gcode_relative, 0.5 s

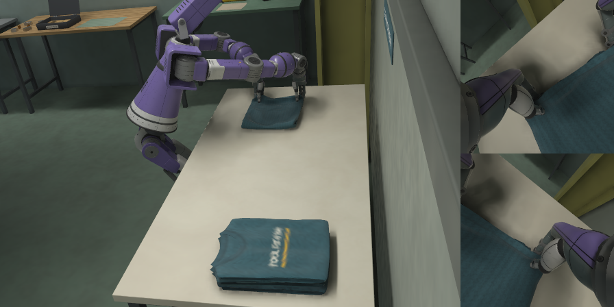R 629 3 825, -15 -31 -94, 42 84 -35, 3, tips 15 32 125, 21 51 126, 3 50 127, -13 47 122. L 448 89 826, -20 -36 -91, -45 -79 41, 3, tips 15 -32 125, 21 -50 125, 4 -50 127, -12 -47 122. Base. Camera -113 -2184 1858, 14 86 -50, 97 -23 -13

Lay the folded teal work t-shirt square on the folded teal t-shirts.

T1 G91 G1 X-7.9 Y-18.2 Z46.5 A3.8 B-2.2 C-1.1 S0.4
T2 G91 G1 X-7.0 Y-15.8 Z46.2 A4.5 B-2.8 C-1.2 S0.0
